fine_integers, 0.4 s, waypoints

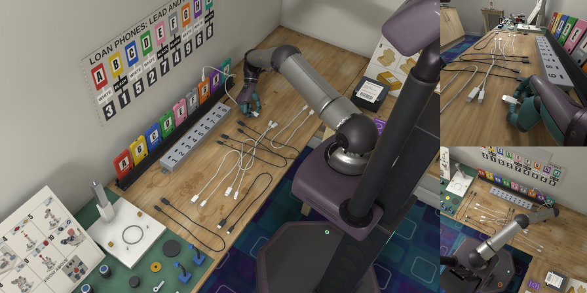R 523 -133 -2, -53 2 -85, 3 100 0, 4, tips 18 33 106, 18 59 107, 7 44 70, -10 40 62, -21 39 56. Base. Camera -175 811 1168, 45 -47 -76, -72 -69 0
52286,-13267,-166,-392,-25833,-114,398,1762,3251,10618,1826,5935,10708,661,4364,6958,-978,3989,6172,-2069,3935,5575,0,0,0

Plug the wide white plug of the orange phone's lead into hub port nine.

52286,-13267,2434,-384,-25796,-95,0,1776,3569,10468,1859,5623,10586,662,4365,6560,-977,4038,5927,-2068,4005,5307,43,-2,0
